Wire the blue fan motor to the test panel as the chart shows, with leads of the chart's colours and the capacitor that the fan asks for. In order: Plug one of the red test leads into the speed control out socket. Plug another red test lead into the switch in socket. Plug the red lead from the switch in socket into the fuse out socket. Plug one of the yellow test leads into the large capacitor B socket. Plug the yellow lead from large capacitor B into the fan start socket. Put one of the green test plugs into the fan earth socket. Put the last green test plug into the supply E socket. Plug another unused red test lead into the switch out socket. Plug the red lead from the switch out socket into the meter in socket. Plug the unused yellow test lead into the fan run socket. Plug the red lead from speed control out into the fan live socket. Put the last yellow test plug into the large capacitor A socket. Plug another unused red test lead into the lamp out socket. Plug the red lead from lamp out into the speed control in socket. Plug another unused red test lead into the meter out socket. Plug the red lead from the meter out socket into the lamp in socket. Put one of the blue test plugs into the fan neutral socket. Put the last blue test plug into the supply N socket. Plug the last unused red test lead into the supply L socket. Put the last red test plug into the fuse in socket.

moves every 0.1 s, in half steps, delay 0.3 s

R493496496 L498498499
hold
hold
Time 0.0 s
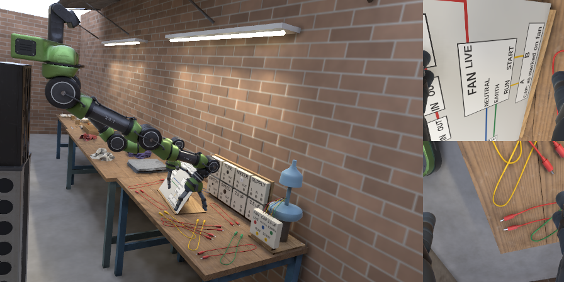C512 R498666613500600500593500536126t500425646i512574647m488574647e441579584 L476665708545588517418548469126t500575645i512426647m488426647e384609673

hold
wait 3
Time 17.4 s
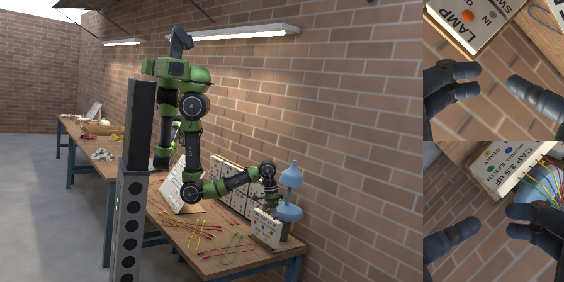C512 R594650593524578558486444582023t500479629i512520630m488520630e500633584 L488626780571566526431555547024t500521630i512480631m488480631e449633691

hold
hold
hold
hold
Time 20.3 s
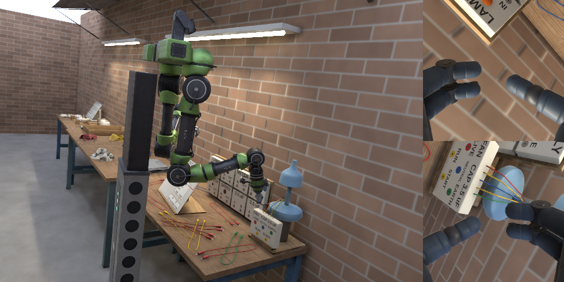C512 R577636610545563563520424562023t500479629i512520630m488520630e471614585 L488609780571566526431555547024t500521630i512480631m488480631e449616691

R427516527534566535500
R427520527530562538500
R426524529527558541500
R423528532524556544500
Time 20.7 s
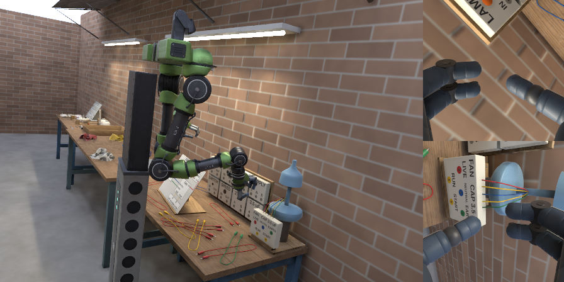C512 R564637615559558556551419531023t500479629i512520630m488520630e455610582 L488609780571566526431555547024t500521630i512480631m488480631e449616691

R418532535521552547500
R415534538517546550500
R409538542514542553500
R405538545509538553500
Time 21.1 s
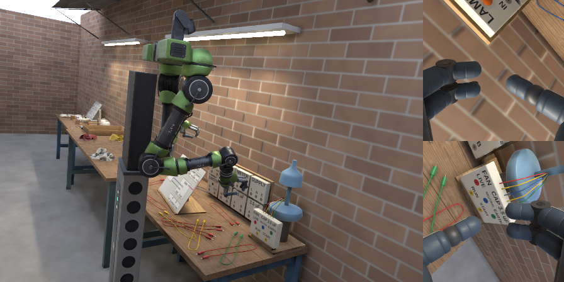C512 R552641620562565544573431498023t500479629i512520630m488520630e447606574 L488609780571566526431555547024t500521630i512480631m488480631e449616691

R402538548505534553500
R401536550501532554500
R402534548495532556500
R404532544491530557500
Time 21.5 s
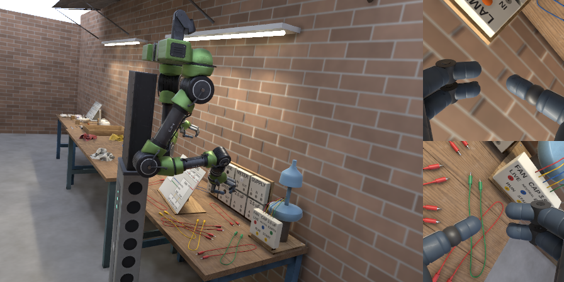C512 R537648627551578535586456474023t500479629i512520630m488520630e448604562 L488609780571566526431555547024t500521630i512480631m488480631e449616691

R415526536489526550500
R432520527491520539500
R457510516495514524500
hold
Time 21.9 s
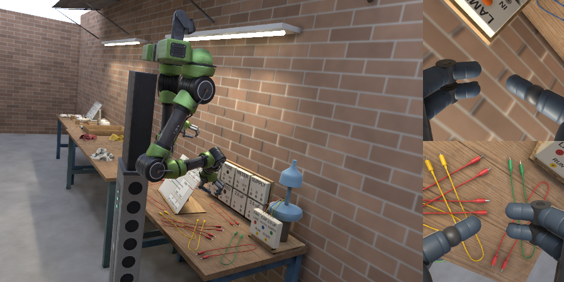C512 R520654635530592525589482459023t500479629i512520630m488520630e457605555 L488608780571566526431555547024t500521630i512480631m488480631e449616691

R491500501
R496500499499500502500
hold
hold
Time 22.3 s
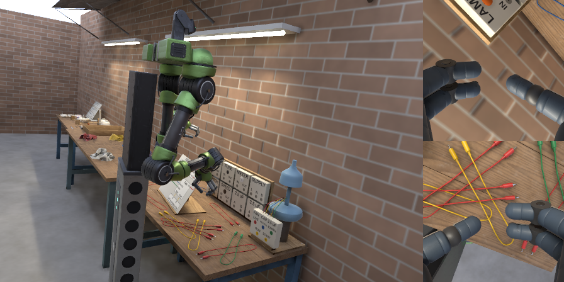C512 R513656638519596520588493452023t500479629i512520630m488520630e460606554 L488609780571566526431555547024t500521630i512480631m488480631e449616691

hold
hold
hold
R503500499
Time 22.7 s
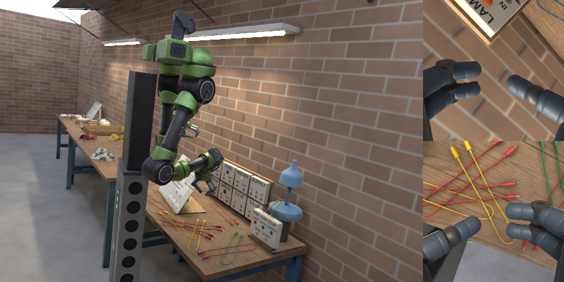C512 R513656638518596520588493453023t500479629i512520630m488520630e461606554 L488609780571566526431555547024t500521630i512480631m488480631e449616691

hold
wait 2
R517490496504492489500 L516510481499502502500
R539480494509484476500 L535522460500506506500
R571466493516474459500 L557540430500510511500
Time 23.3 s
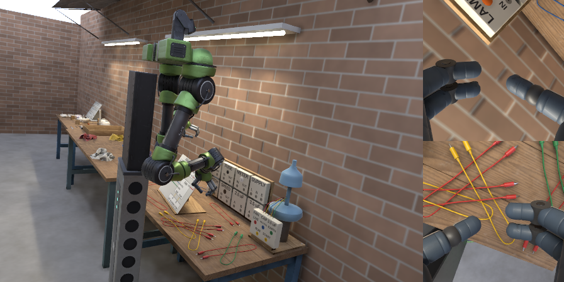C512 R513656638518596520588493453023t500479629i512520630m488520630e461607555 L488609780571566526431555547024t500521630i512480631m488480631e449616691

R597456493518466447500 L570550409499514513500
R613446490516462437500 L573554400501518513500
R621442482511460433500 L574554398503522514500
R620438472505462433500 L572552403505524515500
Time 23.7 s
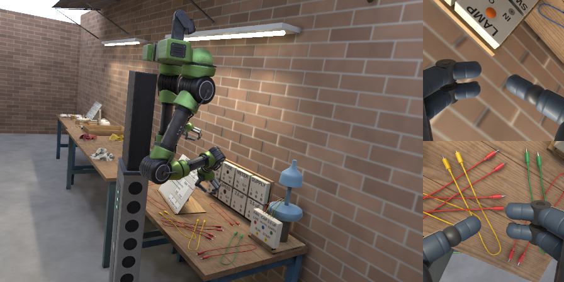C512 R523651637533590530590480463023t500479629i512520630m488520630e457606557 L496614771568569523431552550024t500521630i512480631m488480631e447616683

R619436458499464435500 L570550407507526516500
R615438446492466437500 L569546411509528514500
R613440435485468438500 L568542413510530513500
R608442422480468441500 L569540415513530511500
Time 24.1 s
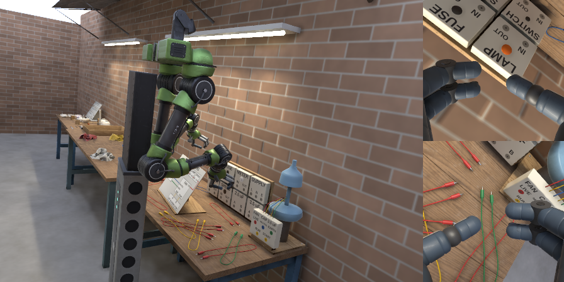C512 R544641634554572544583449480023t500479629i512520630m488520630e453607566 L508623755565575517433544560024t500521630i512480631m488480631e438614674

R603444411474468445500 L571538416515532510500
R596450402468468449500 L577536418519532507500
R589454397462466453500 L581534418520534504500
R579460389456466457500 L588530416521534502500
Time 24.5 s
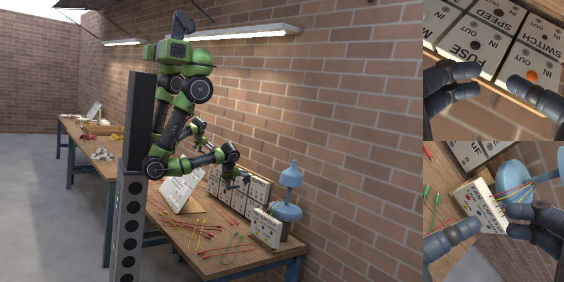C512 R562631622567555550563423500023t500479629i512520630m488520630e455610579 L520630741561578511441535573024t500521630i512480631m488480631e431613676

R571462384452464462500 L596528413523534501500
R559464375448464467500 L605526408525534497500
R550464365446466473500 L607526406527534496500
R538462354444470478500 L597520415524530494500
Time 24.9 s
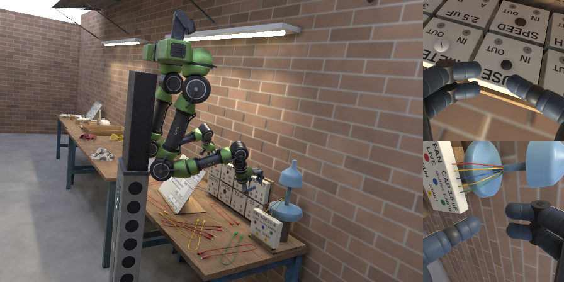C512 R576624605570549552539413529023t500479629i512520630m488520630e464613587 L534635727561579510456524587024t500521630i512480631m488480631e429614682

R525460347446476485500 L578514432519522495500
R510452343449486489500 L547506456510514495500
R496446344455496489500 L521502478
R485444346461504491500
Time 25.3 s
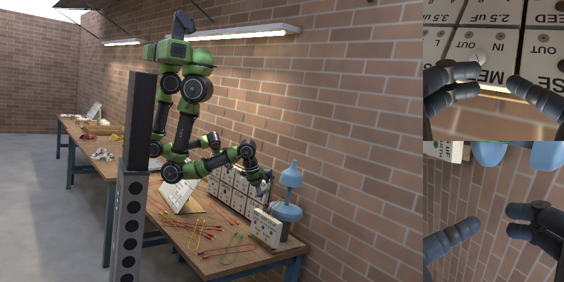C512 R584618581568555549519423560023t500479629i512520630m488520630e478615588 L551639713564576510472511595024t500521630i512480631m488480631e436615688

R475446353466510493500
R472466378475510499500
R473488410481508504500
R481502450
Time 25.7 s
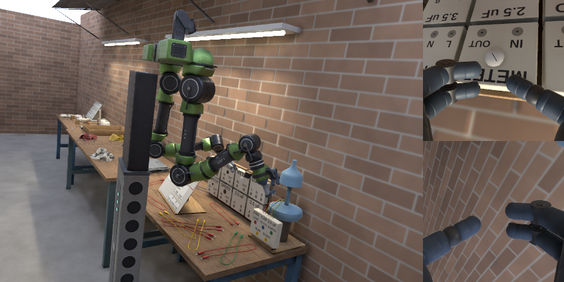C512 R583610555570562536515438577023t500479629i512520630m488520630e488616585 L554640710566575509475510596024t500521630i512480631m488480631e437615688

hold
hold
hold
R497498501
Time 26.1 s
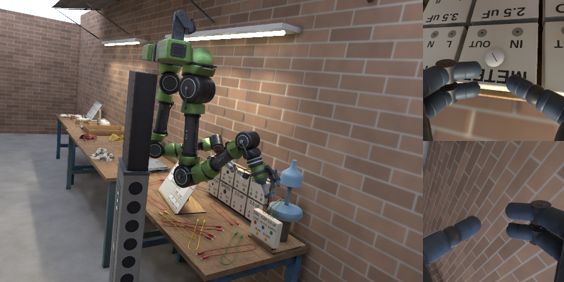C512 R579609543570565529519444581023t500479629i512520630m488520630e490616583 L554640710566575509475510596024t500521630i512480631m488480631e437615688

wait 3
R496498500 L497500501
hold
L497500503
hold
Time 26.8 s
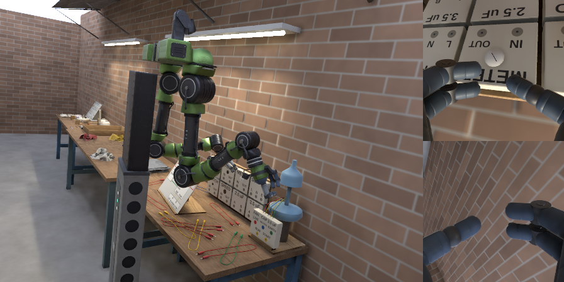C512 R579608543570565528519445581023t500479629i512520630m488520630e490616583 L554640710566575509475510596024t500521630i512480631m488480631e437615688

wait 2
B500500499
B497499492
B492496479
B487494464
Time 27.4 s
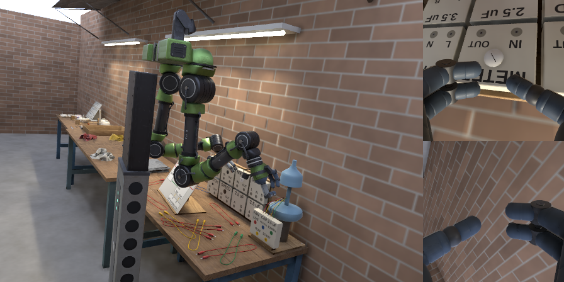C512 R579608543570565528519445581023t500479629i512520630m488520630e490616583 L554640711566575509475510596024t500521630i512480631m488480631e437615688

B482492450
B478491438
B474489430
B473489426
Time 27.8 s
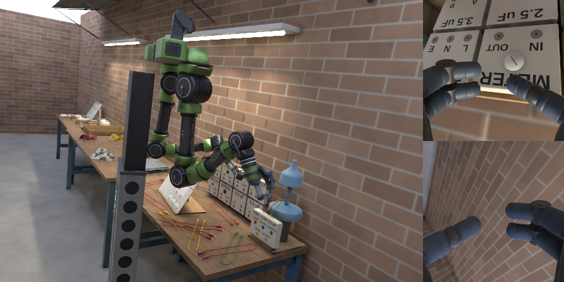C512 R570608532572566523525445579023t500479629i512520630m488520630e485616579 L557640701566575504482510598024t500521630i512480631m488480631e438615686

B473489426
B474490429
B476491435
B480492444
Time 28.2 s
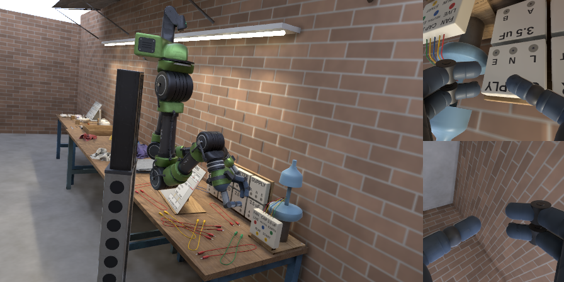C512 R534609497575565506543444571023t500479629i512520630m488520630e461616563 L560640664565575489505510599024t500521630i512480631m488480631e442615678

B485493455
B490495470
L502502502500500500500 B495498486
hold
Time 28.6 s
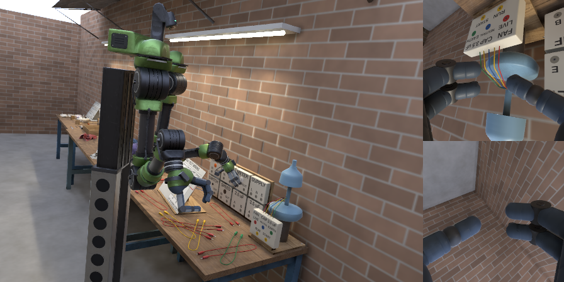C512 R503608479576565493554444563023t500479629i512520630m488520630e443616555 L557639640563575479522510597024t500521630i512480631m488480631e444615673

hold
hold
hold
hold
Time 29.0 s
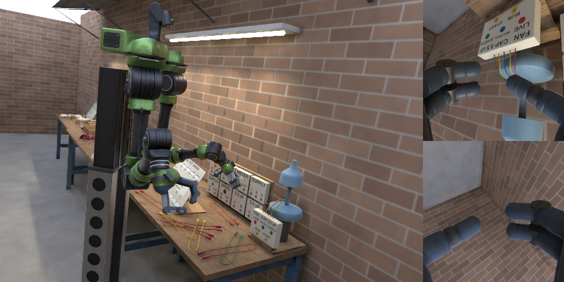C512 R499608477575565491555444562023t500479629i512520630m488520630e440616555 L557640636562575477524510597024t500521630i512480631m488480631e444615672

hold
R496498501
hold
hold
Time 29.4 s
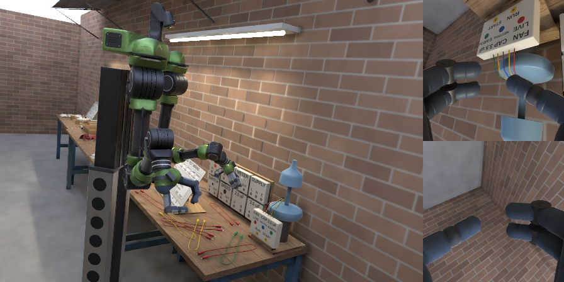C512 R499608477575565491555444562023t500479629i512520630m488520630e440616555 L557640636562575477524510597024t500521630i512480631m488480631e444615672

L485524496503504506500
L470550488505508511500
L447586479512512519500
L434610472515516524500
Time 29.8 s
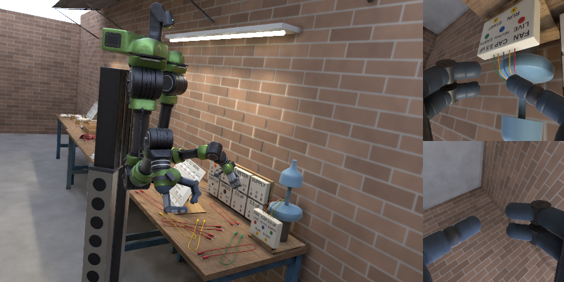C512 R499608477575565491555445562023t500479629i512520630m488520630e440616555 L556640636562575477524510597024t500521630i512480631m488480631e444615672

L424626469520520528500
L422634472520520530500
L422638476522522531500
L423638480522522531500
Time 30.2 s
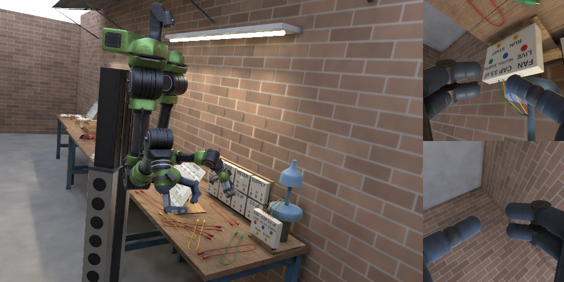C512 R499608477575565491555444562023t500479629i512520630m488520630e440616555 L547657632550584479531505595024t500521630i512480631m488480631e442615674

L426640489524520531500
L429638499524518531500
L441618510524512527500
L453592514519508522500
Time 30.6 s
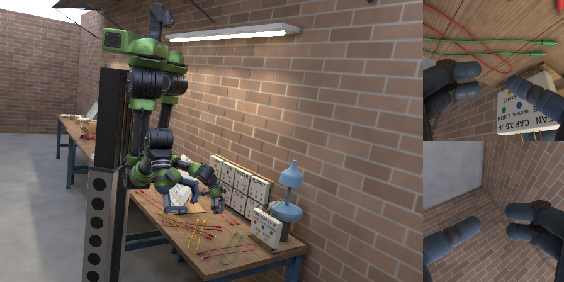C512 R499608477575565491555445562023t500479629i512520630m488520630e440616555 L534680628533593486542499591024t500521630i512480631m488480631e443615675

L472554514512504515500
L485526508
hold
hold
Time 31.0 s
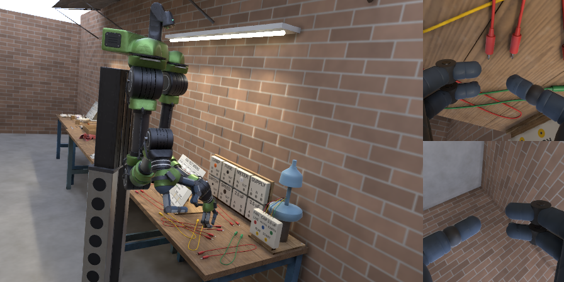C512 R499608477575565491555445562023t500479629i512520630m488520630e440616555 L525698630519598496547495588024t500521630i512480631m488480631e447616673

hold
L498514500498500500500t500497500i500503500m500503500
L498530496494500503500t500495498i500504499m500504499
L498542496492500503500t500497500i500503500m500503500
L497544494493502505500t500495497i500504498m500504498
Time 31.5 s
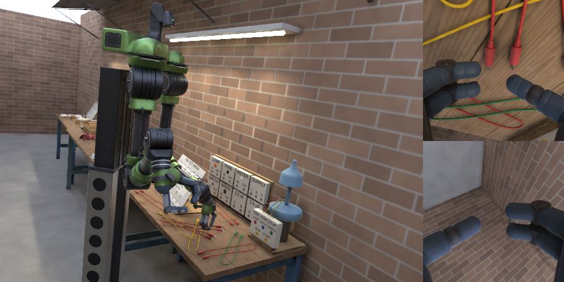C512 R499608477575565491555444562023t500479629i512520630m488520630e440616555 L525699630518598496548495588024t500521630i512480631m488480631e447616672

L498540496494502503500t500500501i500501500m500501500
L498534498
L498530500i500499501m500499501
L498526502
